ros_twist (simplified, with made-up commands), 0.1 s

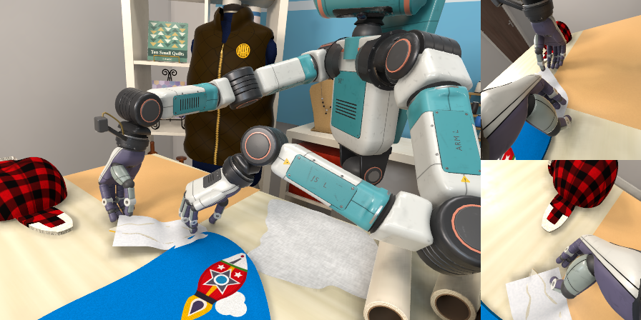R 633 187 813, -25 53 -81, 70 -48 -53, 30, tips 15 26 122, 21 70 123, 4 70 122, -13 71 120, -27 71 107. L 465 193 799, 0 -25 -97, -100 0 0, 22, tips 15 -29 122, 21 -66 123, 4 -66 123, -13 -67 120, -27 -69 108. Camera 481 741 1122, -15 -93 -32, -99 14 6

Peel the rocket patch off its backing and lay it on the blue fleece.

right_twist: {linear: {x: -0.010, y: 0.004, z: -0.005}, angular: {x: 0.00, y: 0.00, z: -0.05}}
right_gripper: {position: 0.030}
right_thumb: {thumb_x: 0.000, thumb_y: 0.000, thumb_z: 0.000}
right_index: {index_x: 0.000, index_y: 0.000, index_z: 0.000}
right_middle: {middle_x: 0.000, middle_y: 0.000, middle_z: 0.000}
right_ring: {ring_x: 0.000, ring_y: 0.000, ring_z: 0.000}
right_little: {little_x: 0.000, little_y: 0.000, little_z: 0.000}
left_twist: {linear: {x: 0.000, y: 0.000, z: 0.000}, angular: {x: 0.00, y: 0.00, z: 0.00}}
left_gripper: {position: 0.023}
left_thumb: {thumb_x: 0.000, thumb_y: 0.000, thumb_z: 0.000}
left_index: {index_x: 0.000, index_y: 0.000, index_z: 0.000}
left_middle: {middle_x: 0.000, middle_y: 0.000, middle_z: 0.000}
left_ring: {ring_x: 0.000, ring_y: 0.000, ring_z: 0.000}
left_little: {little_x: 0.000, little_y: 0.000, little_z: 0.000}
